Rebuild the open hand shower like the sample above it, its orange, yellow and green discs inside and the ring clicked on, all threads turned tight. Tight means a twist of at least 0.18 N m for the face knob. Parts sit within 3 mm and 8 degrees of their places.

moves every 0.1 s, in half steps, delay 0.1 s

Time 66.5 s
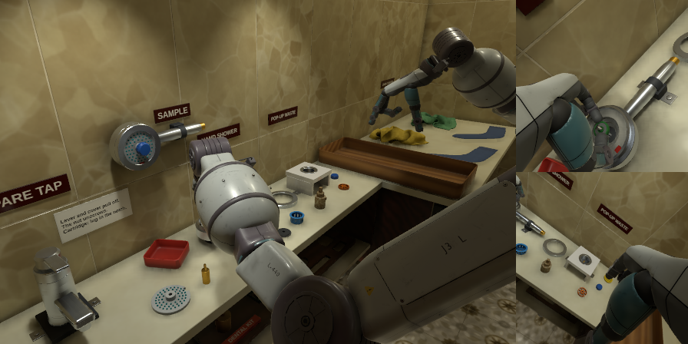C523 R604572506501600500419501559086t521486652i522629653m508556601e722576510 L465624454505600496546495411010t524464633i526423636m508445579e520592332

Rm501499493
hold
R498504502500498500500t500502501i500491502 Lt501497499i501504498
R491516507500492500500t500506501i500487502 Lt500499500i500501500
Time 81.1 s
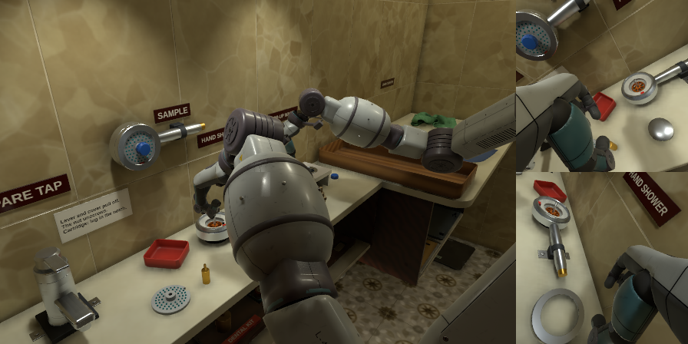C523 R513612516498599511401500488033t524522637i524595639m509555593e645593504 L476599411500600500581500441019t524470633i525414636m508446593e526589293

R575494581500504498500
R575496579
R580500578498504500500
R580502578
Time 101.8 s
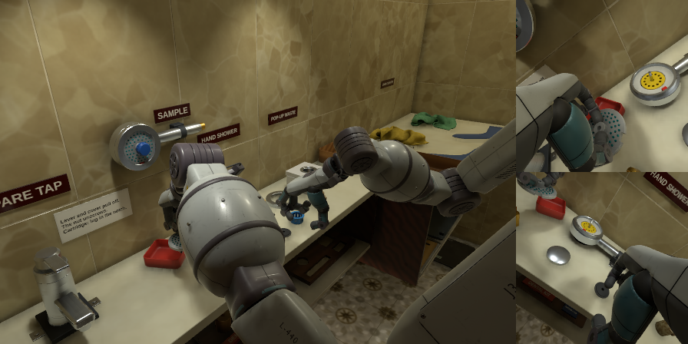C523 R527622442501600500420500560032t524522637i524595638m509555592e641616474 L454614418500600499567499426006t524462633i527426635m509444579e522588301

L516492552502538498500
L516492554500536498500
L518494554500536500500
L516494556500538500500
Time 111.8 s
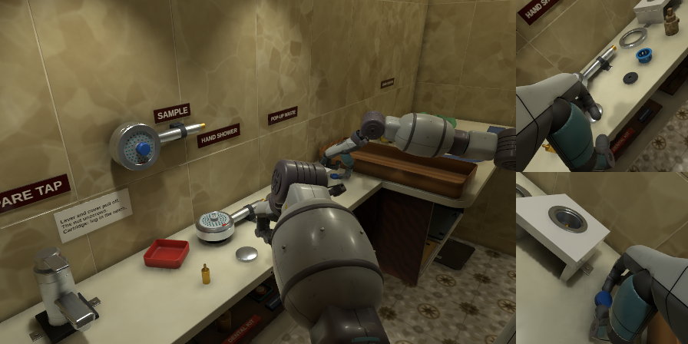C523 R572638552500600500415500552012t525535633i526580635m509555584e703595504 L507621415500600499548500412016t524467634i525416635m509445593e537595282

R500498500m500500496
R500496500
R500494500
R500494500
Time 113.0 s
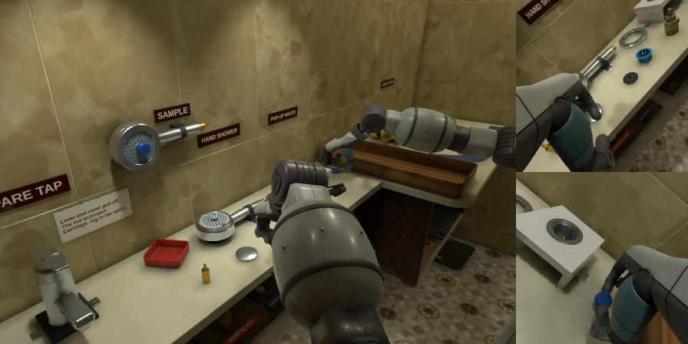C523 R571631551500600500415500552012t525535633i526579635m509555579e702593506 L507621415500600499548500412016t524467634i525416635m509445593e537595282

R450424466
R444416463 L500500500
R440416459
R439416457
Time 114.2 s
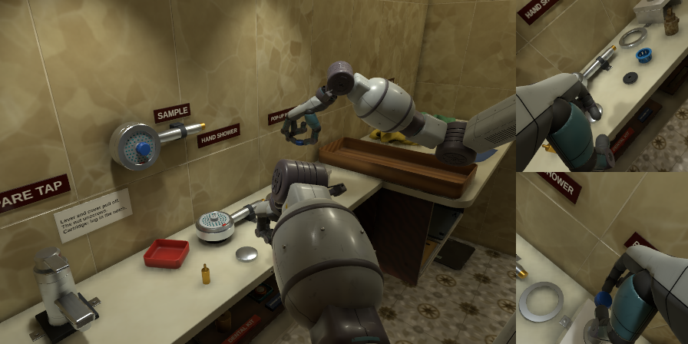C523 R531594522501600500415500552012t525535633i526579635m509555579e656591509 L507622415500600499548499412016t524467634i525416635m509445593e537595283

R423516421e427510467
R425520421e431508466
R425520421
R427524419
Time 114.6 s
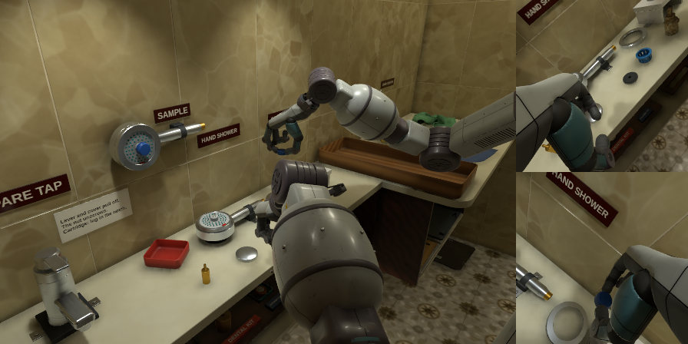C523 R515597506501600500415501552012t525535633i526579635m509555579e640593502 L507622415500600499548499412016t524467634i525416635m509445593e537595283

R427524419
R429526419
R429524419
R429526419e439502451
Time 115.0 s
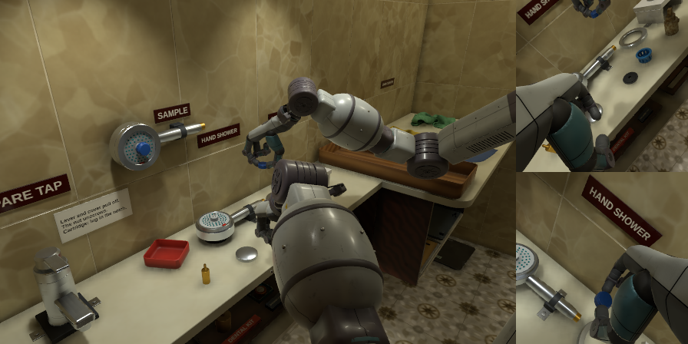C523 R500602490501600500415501552012t525535633i526579635m509555579e625595492 L507621415500600499548500412016t524467634i525416635m509445593e537595283

R429526417e441500449
R429528417e442498447
R431528418e442498443
R434528424e446496445
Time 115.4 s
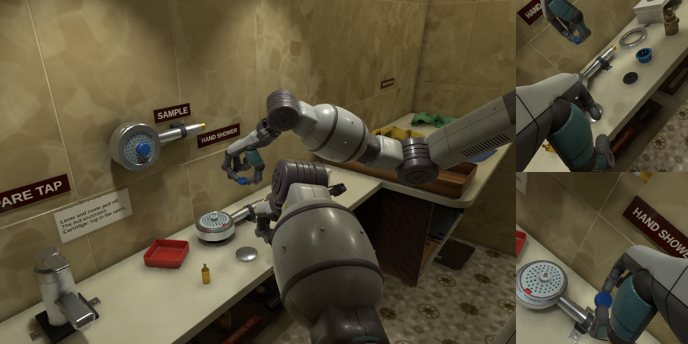C523 R485607474501600500415501552012t525535633i526579635m509555579e612595482 L507621415500600499548500412016t524467634i525416635m509445593e537595283

R440526431e452496448
R448524442e461494455
R457522451
R468520464
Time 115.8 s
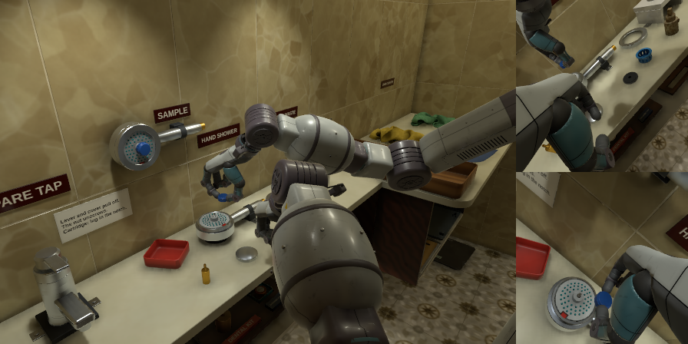C523 R472613459501600500415501552012t525535633i526579635m509555579e601593471 L507622415500600499548500412016t524467634i525416635m509445593e537595283

R482524478500500502500
R491520491
hold
hold
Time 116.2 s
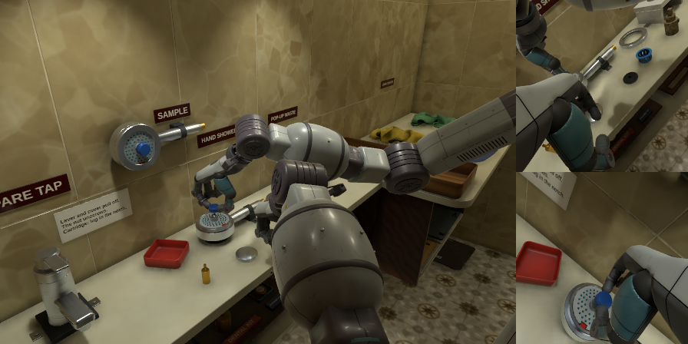C523 R468618454501600500415501552012t525535633i526579635m509555579e598593467 L507622415500600499548500412016t524467634i525416635m509445593e537595283

Rt499505498i501493497m500501499
hold
R500502500
R500504502
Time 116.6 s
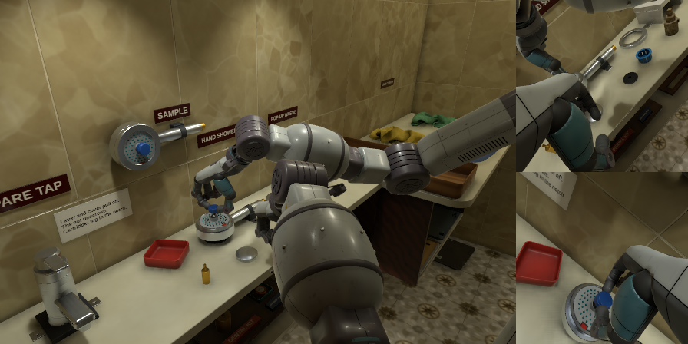C523 R467618454500600500415500552012t524535633i526579635m509556578e598593466 L507621415500600499548500412016t524467634i525416635m509445593e537595282

R500508502
R500506502
R500506500
R500506500
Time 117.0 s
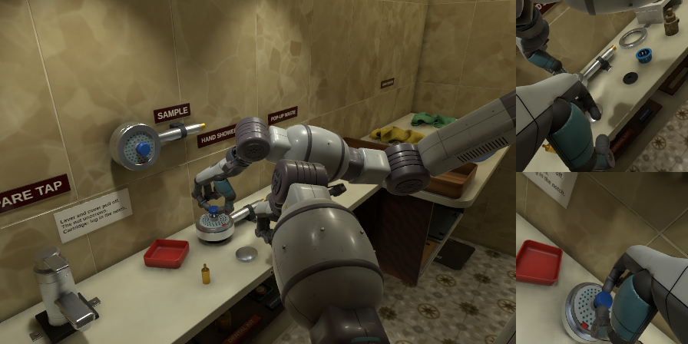C523 R467619454500600500415500552012t524535633i526579635m509556578e599594466 L507622415500600499548500412016t524467634i525416635m509445593e537595282

R500508500
R500508500
R500506500
R500508500
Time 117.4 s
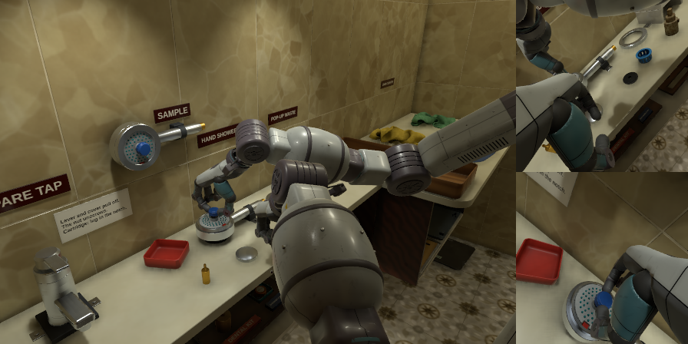C523 R467620454500600500415500552012t524535633i526579635m509556578e599594466 L507621415500600499548500412016t524467634i525416635m509445593e537595282

R500504500500510500500
R502502500500524500500
R502500498500534500500e486494484
R502500498500538500500e481484494
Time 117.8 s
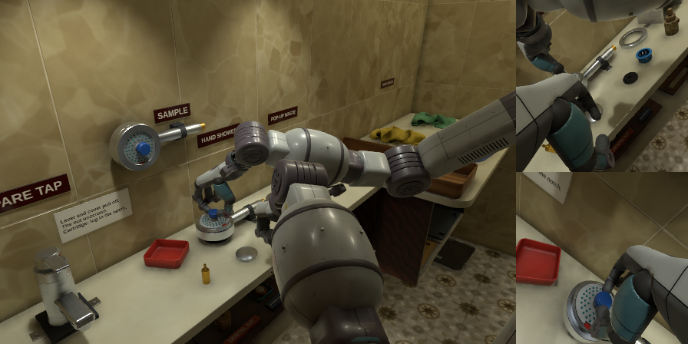C523 R467621454500600500419500558012t524535633i526579635m509556578e598595464 L507622415500600499548500412016t524467634i525416635m509445593e537595282

R502500498502540500500e478476501
R504500500502540500500e476472501
R502500498500540500500e474470501
R502500498500540500500e472468497
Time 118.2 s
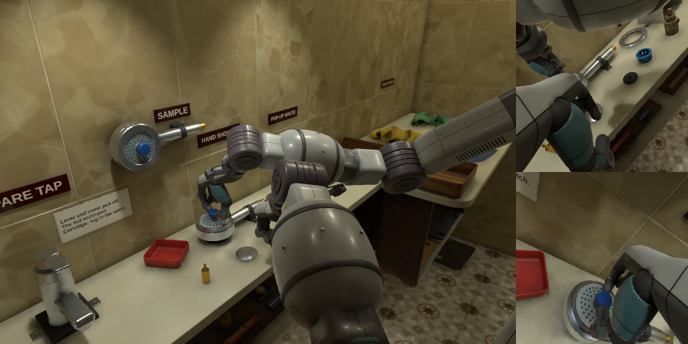C523 R468621454500600500438500578012t523535633i526579635m509556578e594590464 L507622415500600499548500412016t524467634i525416635m509445593e537595283

R502500498500532500500e476474497
hold
R502500500
hold
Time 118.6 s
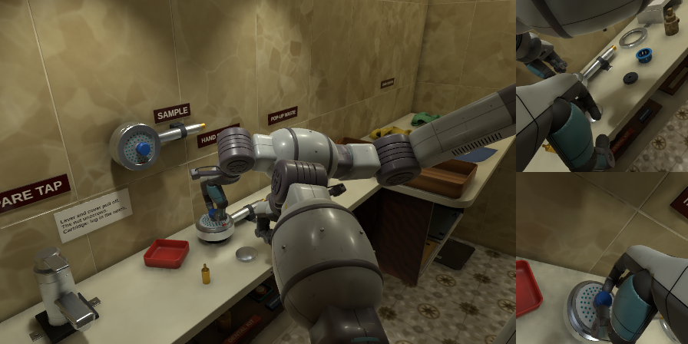C523 R468621454500600500456500590012t523535633i526579635m509556578e589585463 L507622415500600499548500412016t524467634i525416635m509445593e537595283

hold
R500500500500500500500
hold
hold
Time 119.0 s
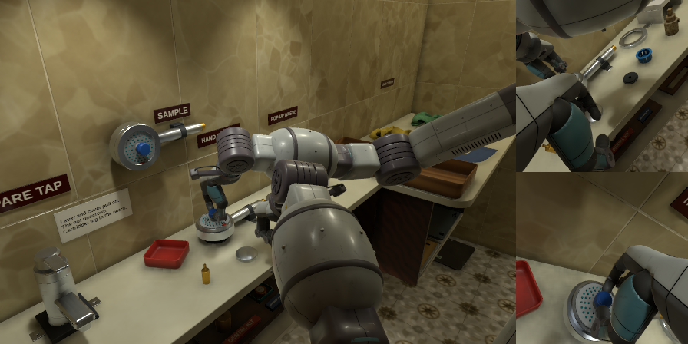C523 R468621454500600500456500590012t524535633i526579635m509556578e589585463 L507622415500600499548500412016t524467634i525416635m509445593e537595283

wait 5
Rt501503499i501495498
Rt500501500i500498500
R504500500500496500500t500499500i500501500
R522504503500484500500
R533508508500470500500
R518508522500462500500
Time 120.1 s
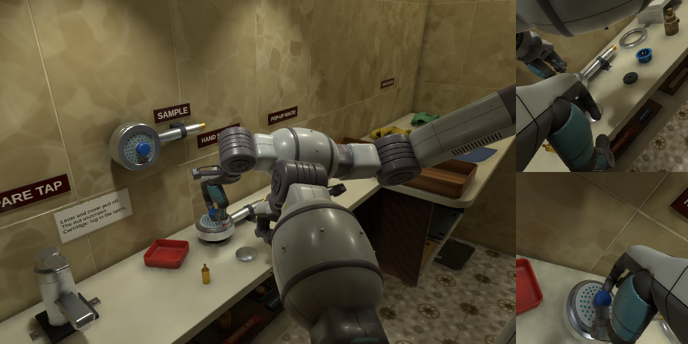C523 R469621454500600500452500588014t524534633i526582636m509556578e591586465 L507622415500600499548500412016t524467634i525416635m509445593e537595282

R487502523500460500500t500501500
R459498493500460500500i500500499m500499502
R452502458500460500500i500501500m500499507e482480500
R479502451500460502500m500500507
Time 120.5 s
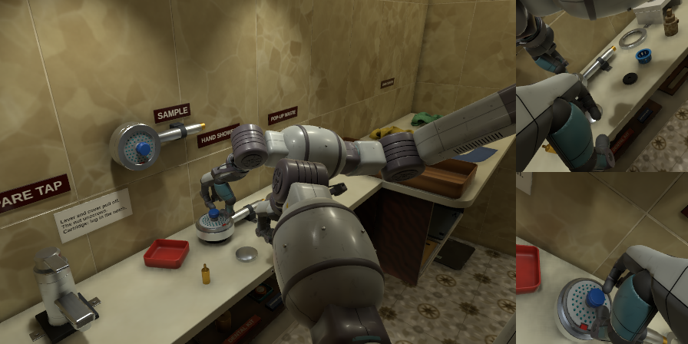C523 R468622457501600500430500571014t522534633i526581635m509555579e596587472 L507621416500600499548500412016t524467634i525416635m509445593e537595283

R511500477500464502500t504502499m500500506
R536502518498478500500t501501500m500499504
R538500551m500499505
R514500552
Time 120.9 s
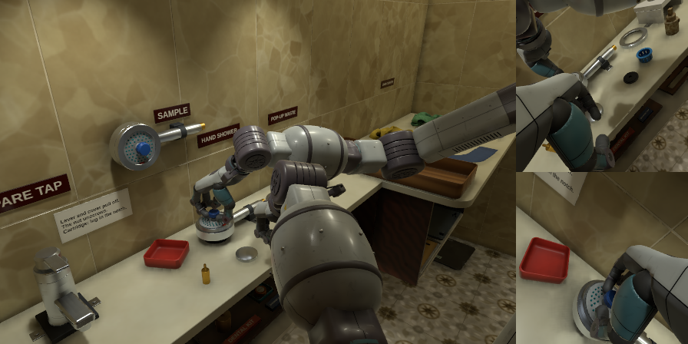C523 R468622451500600501415499552014t524535633i526585636m509554587e598587476 L507622415500600500548500412016t524467634i525416635m509445593e537595282

R487500527i500494498
R464498482i500498499
R463500451m500500502e464486466
R488502446i500501500e482498478
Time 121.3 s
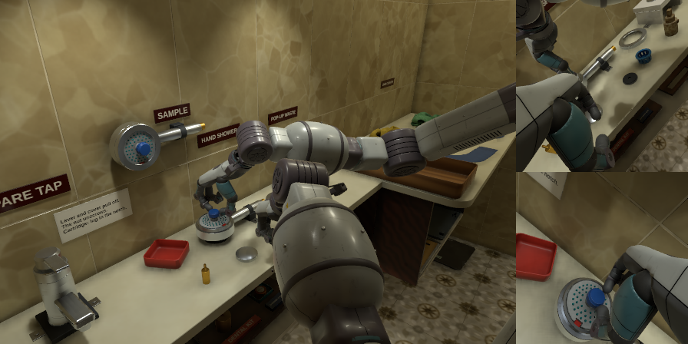C523 R467622457500600500415500553013t522534634i526581635m509554591e599586477 L507621416500600499548500412016t524467634i525416635m509445593e537595283

R513502475t504503499
R536506518t501501499
R536500550
R514500554
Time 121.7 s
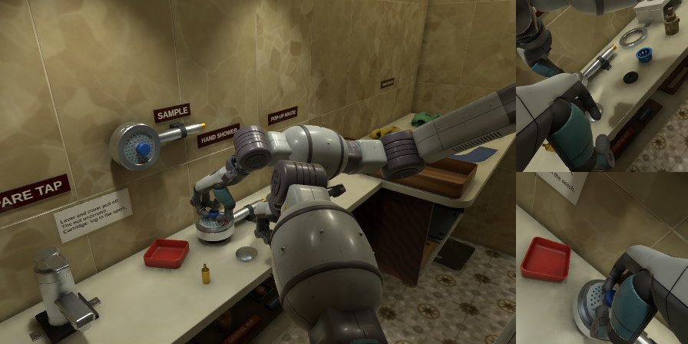C523 R468622451500600500415500552014t525535633i526585636m509554592e599587476 L507622415500600499548500412016t524467634i525416635m509445593e537595282

R487500527i500494499
R464496482
R464500450i500499500e464486466
R488502446t501501500
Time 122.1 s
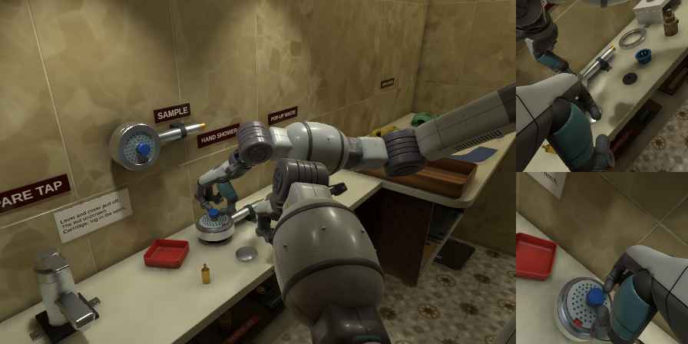C523 R468622457500600500415500553013t523534633i526581635m509554592e599586477 L507621416500600499548500412016t524467634i525416635m509445593e537595283

R513500475t503503499i500501500
R536504520
R536500550
R514500554
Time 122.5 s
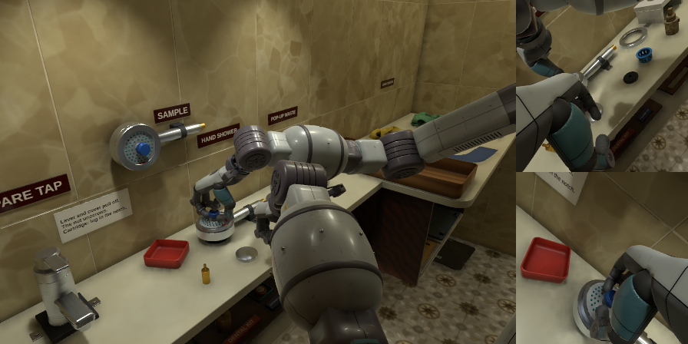C523 R468622451500600500415500552014t524535633i526585636m509554592e599587476 L507622415500600499548500412016t524467634i525416635m509445593e537595282

R487500525i500494499
R464498482i500498500
R464502450e464486466
R488500446
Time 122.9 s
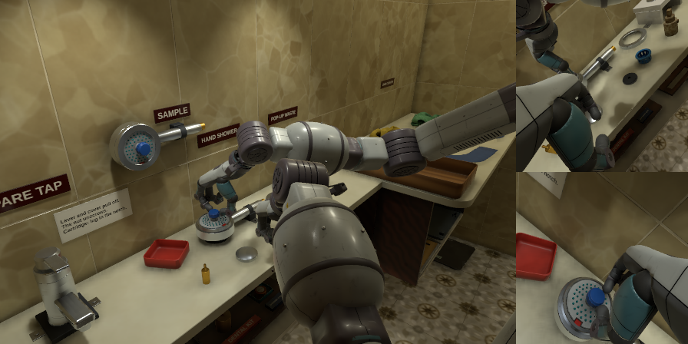C523 R468622457500600500415500553013t523534633i526581635m509554592e599586477 L507621416500600499548500412016t524467634i525416635m509445593e537595283

R511500475
R534504520
R536500550
R516500554
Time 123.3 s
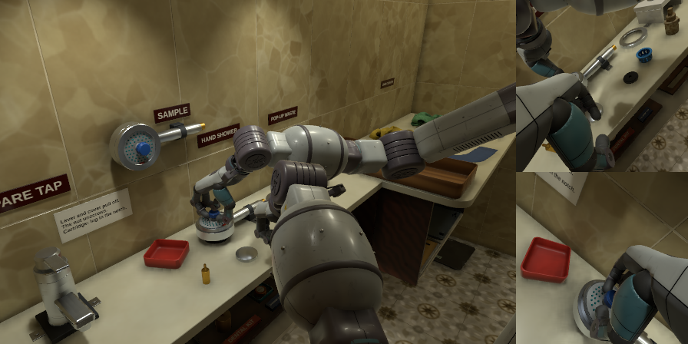C523 R468622451500600500415500552014t524535633i526584636m509554592e599587476 L507622415500600499548500412016t524467634i525416635m509445593e537595282

R487502525i501495498
R464498482
R464500450e463488468
R488500446t501501500i499500500e482498480
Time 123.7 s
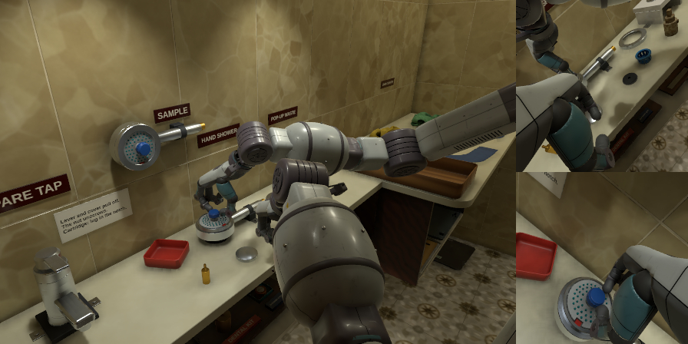C523 R468623457500600500415501553014t523533633i526581635m509554592e599586477 L507621416500600499548500412016t524467634i525416635m509445593e537595283

R513502475t502504499
R536502520t501501500i500501500
R536500550
R514500554
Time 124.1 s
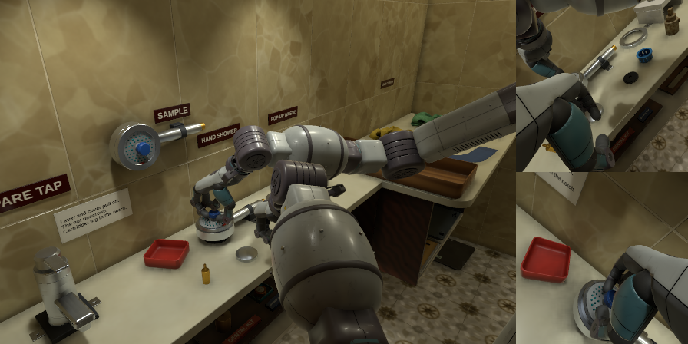C523 R468623451500600500415500552014t524535633i526585636m509554592e599587476 L507622415500600500548500412016t524467634i525416635m509445593e537595282

R487502525i500494499
R464498482i500498500
R464500450e464488466
R488500448t501501500e482498478
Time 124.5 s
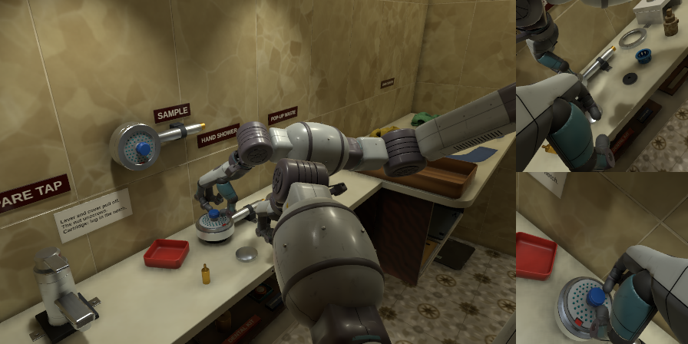C523 R468623457500600500415501553014t523533633i526581635m509554592e599586477 L507621416500600499548500412016t524467634i525416635m509445593e537595283

R513500475t502503499
R536502518
R537500549
R514502554
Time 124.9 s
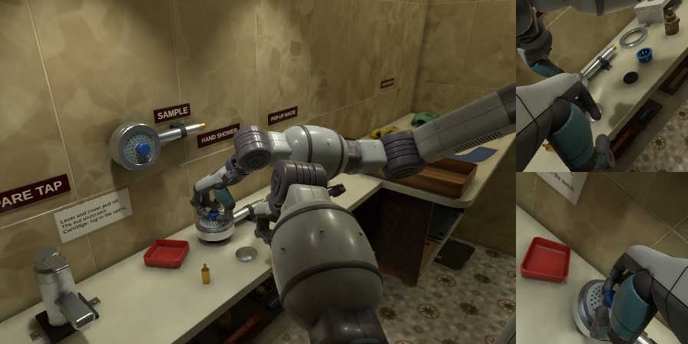C523 R468622451500600500415500552014t524535633i526585636m509554592e599587476 L507622415500600499548500412016t524467634i525416635m509445593e537595282

R487502527i500494498
R464498482
R461500451i500500499e463486468
R484500450i500501500
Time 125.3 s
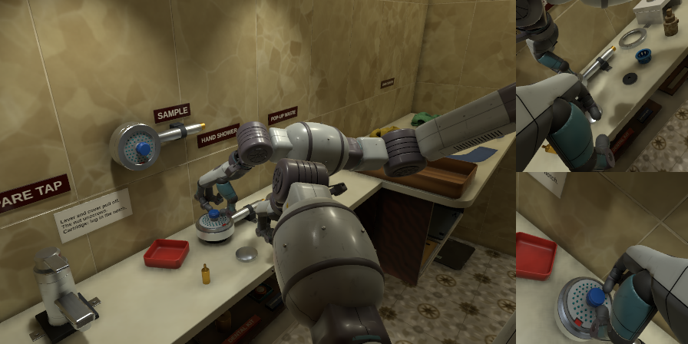C523 R468623457500600500415500553013t523534633i526581635m509554592e599586477 L507621416500600499548500412016t524467634i525416635m509445593e537595283

R503500474t503504499
R511502491
hold
hold
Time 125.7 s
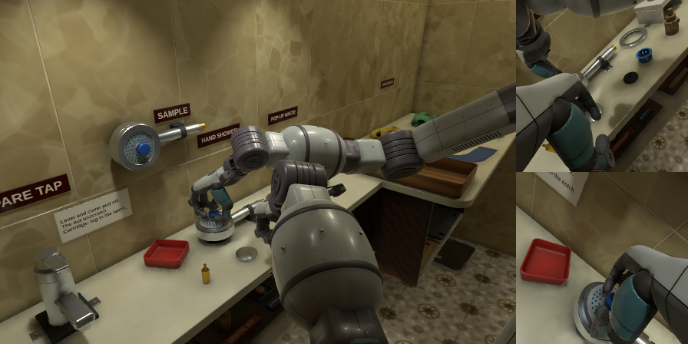C523 R466623450500600500415500553012t524535633i526582635m509554592e597586474 L507622415500600499548500412016t524467634i525416635m509445593e537595282

R500500498t500499500
hold
hold
R514500516
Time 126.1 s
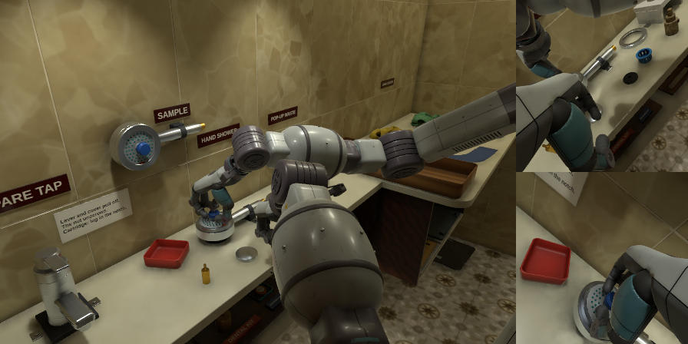C523 R466623450500600500415500553013t525535633i526582635m509554592e597586475 L507622415500600499548500412016t524467634i526416635m509445593e537595283

R534500540
R526500551
R503502543i500495499
R473500503
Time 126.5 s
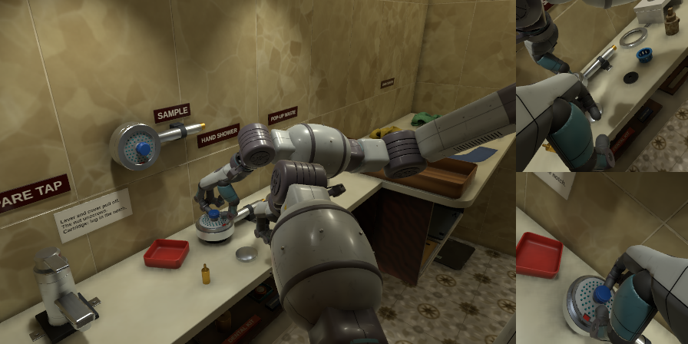C523 R470623456500600500415500553014t524534633i526584636m509554592e601587479 L507622415500600499548500412016t524467634i525416635m509445593e537595282

R460500463e463484470
R474500445
R501500456t503504499
R527502497
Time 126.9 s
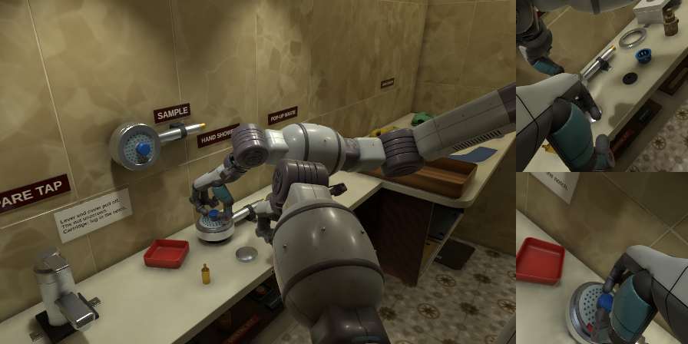C523 R465622452500600500415500553015t523532634i526581635m509554592e597585475 L507621415500600499548500412016t524467634i525416635m509445593e537595283

R542502539t500501500
R526498555
R501502546
R473498503i501496499
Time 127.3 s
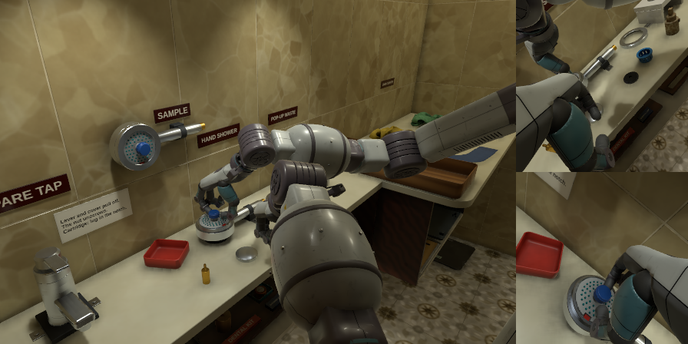C523 R470623456500600500415500553014t524535633i525584636m509554592e601588479 L507622415500600499548500412016t524467634i525416635m509445593e537595282

R460500461i500499500e463482470
R474502445
R501498458i500501500
R527502497
